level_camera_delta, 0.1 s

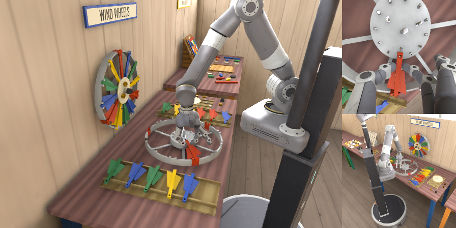R 101 656 979, 10 99 2, 96 -10 27, 14, tips 0 -20 175, 30 98 176, 0 17 178, -30 98 175. Base. Camera 1520, 1 46 89, 100 -2 0

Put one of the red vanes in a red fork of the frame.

R500499500500500500503t500499499i500505497m500501499r500505497 B500500500
